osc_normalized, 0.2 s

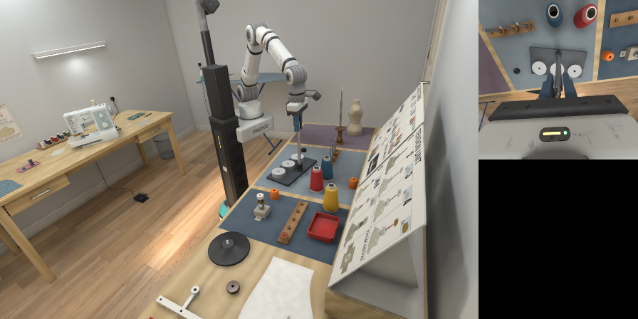R -110 -555 1036, 0 0 -100, -94 -33 0, 19. Base. Camera -890 -1277 1493, 47 74 -48, 79 -59 -15

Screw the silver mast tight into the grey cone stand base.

[0.000, 0.000, 0.000, 0.000, 0.000, 0.000, 0.56, 0.000, 0.000, 0.000]
